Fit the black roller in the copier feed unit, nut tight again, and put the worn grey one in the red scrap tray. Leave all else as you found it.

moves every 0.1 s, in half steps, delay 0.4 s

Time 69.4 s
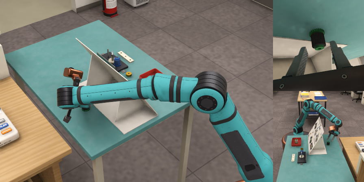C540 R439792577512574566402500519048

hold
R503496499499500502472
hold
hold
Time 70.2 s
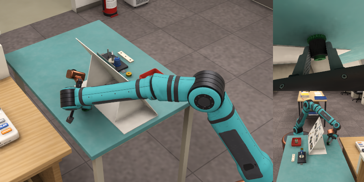C540 R440798582512574566402500518031

hold
hold
R502496501
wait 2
R503480492
R502464479500498500500
R499444451500492500500
R496434425500484500500
R503428403500480500500
R515432392500478500500
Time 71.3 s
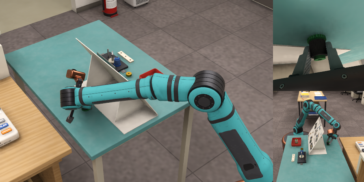C540 R440798582512574566402500518031

R533442387500476500500
R549452386500476500500
R564466389498476499500
R574474391497478501500
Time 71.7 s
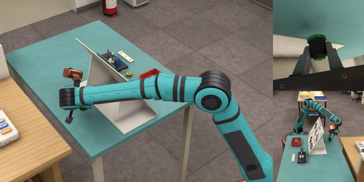C540 R439788571507574567401500511031

R579480394497478501500
R582480396497478501500
R589482401498476499500
R596484408498476499500
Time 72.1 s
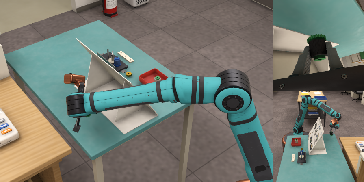C540 R446779551498573568400500496031

R604486418500476500500
R610488427500476500500
R616488439498476499500
R622490448498476499500
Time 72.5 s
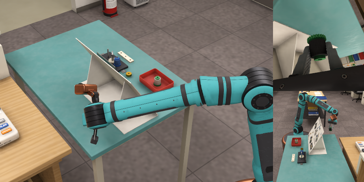C540 R460776532488574566402500482031

R620492458497478501500
R613496468498482499500
R588498480498486499500
R563498489498490499500
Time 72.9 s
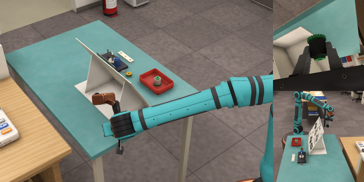C540 R479774519478573564405500468031

R534498496
R516498498500498500500
hold
R503496499
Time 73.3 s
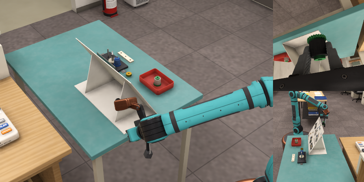C540 R497774513471574561410500457031

hold
hold
B500498501
B501495503
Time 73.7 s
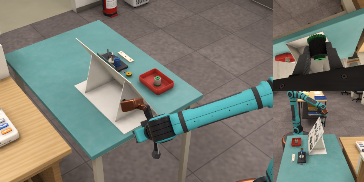C540 R502774512470574560411500454031

B502491506
B502487509
B502484512
B503480515
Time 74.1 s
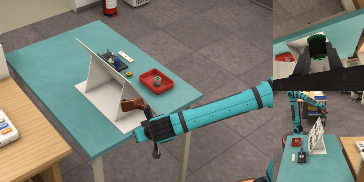C540 R503774512470574560411500454031

B504476517
B505472520
B505469522
B506466525
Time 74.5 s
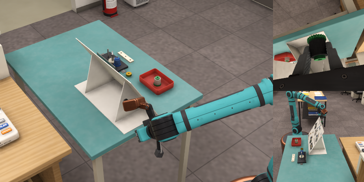C540 R504774513468574559412500452031

B507462527
B508459530
B508456532
B508453534
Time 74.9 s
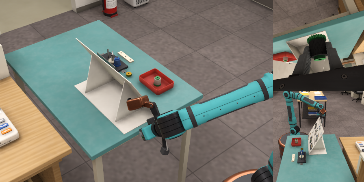C540 R507774515465574557415500447031

B509449536
B510447539
B511444541
B511442542
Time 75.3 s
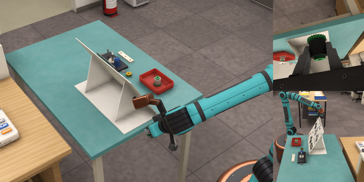C540 R513774519460574554420500439031

B511439544
B512437546
B513434547
B513432548
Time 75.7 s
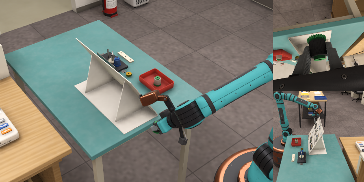C540 R519774524454574549428500431031

B514430550
B514429552
B515428553
B515426554
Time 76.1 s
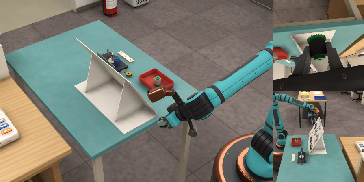C540 R525774531448574542438500422031

B515425554
B515424555
B516423556
B516422557
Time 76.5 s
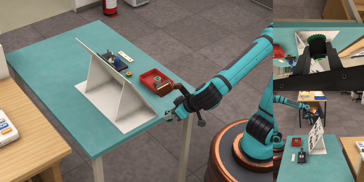C540 R531773539442574534450500413031

B516422557
B516422557
B516421557
B516421557
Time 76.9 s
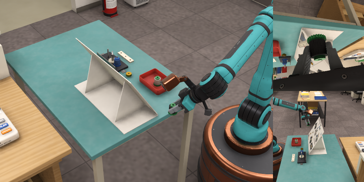C540 R535773549437574524465500406031

B516421557
B516422556
B515423556
B515424556
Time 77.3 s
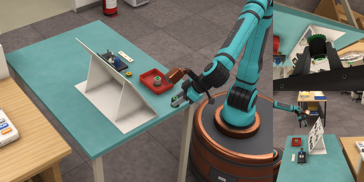C540 R538774560434574513481500402031

B515424555
B515425554
B515427553
B515428552
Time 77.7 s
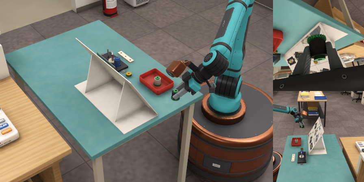C540 R539774571433574504495500400031

B514430551
B513431550
B513433548
B513435547
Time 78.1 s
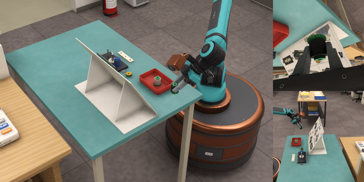C540 R539773583433574492512500401031

B512438545
B511441543
B511443541
B511445540
